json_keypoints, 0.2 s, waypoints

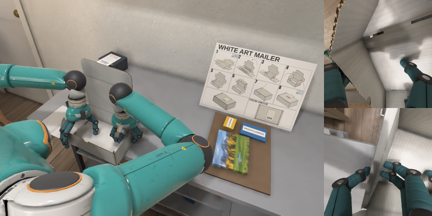R 431 -102 837, 6 0 -100, -25 97 -1, 23, tips 0 -24 144, 12 19 144, -12 11 143. L 374 68 830, -23 -5 -97, 88 -43 -18, 104, tips 0 60 145, 12 -61 147, -12 -60 147. Base. Camera -47 -401 1503, 71 24 -67, 37 -93 5
{"right": {"points": [424.0, -102.2, 956.8, 436.5, -122.4, 837.3, 426.0, -81.1, 836.8], "thumb": [0.0, -24.2, 143.6], "index": [11.5, 19.4, 144.3], "middle": [-11.5, 11.5, 142.5]}, "left": {"points": [401.5, 73.8, 946.9, 429.1, 41.1, 818.8, 319.7, 94.7, 841.5], "thumb": [0.0, 60.4, 145.1], "index": [11.5, -60.7, 146.6], "middle": [-11.5, -60.5, 146.7]}, "base": [0.0, 0.0, 0.000]}

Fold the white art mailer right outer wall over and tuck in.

{"right": {"points": [420.1, -96.8, 950.0, 423.6, -111.6, 830.2, 420.6, -84.2, 829.8], "thumb": [0.0, -16.2, 141.6], "index": [11.5, 18.4, 145.3], "middle": [-11.5, 13.5, 143.5]}, "left": {"points": [405.6, 73.4, 935.9, 432.2, 41.6, 805.1, 315.6, 98.1, 835.4], "thumb": [0.0, 70.4, 144.1], "index": [11.5, -60.1, 147.0], "middle": [-11.5, -59.8, 146.4]}, "base": [-0.1, 0.1, 0.000]}
